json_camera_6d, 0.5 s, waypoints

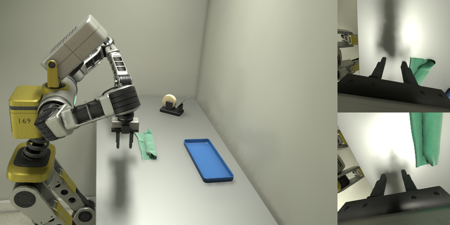R -189 138 1439, -9 91 41, 98 2 18, 42. L -223 48 1633, -9 91 41, 98 1 18, 42. Base. Camera 795, 9 -91 -41
{"right": {"position": [-0.189, 0.138, 1.439], "rotation": [-0.154, -0.416, 0.896, 0.984, 0.018, 0.177], "gripper": 0.042}, "left": {"position": [-0.223, 0.048, 1.633], "rotation": [-0.160, -0.417, 0.894, 0.983, 0.015, 0.183], "gripper": 0.042}, "base": [0.000, 0.000, 0.000]}

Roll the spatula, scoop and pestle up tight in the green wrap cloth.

{"right": {"position": [-0.188, 0.139, 1.440], "rotation": [-0.155, -0.414, 0.897, 0.984, 0.021, 0.179], "gripper": 0.042}, "left": {"position": [-0.222, 0.048, 1.634], "rotation": [-0.160, -0.418, 0.894, 0.983, 0.017, 0.184], "gripper": 0.042}, "base": [0.081, 0.000, 0.000]}
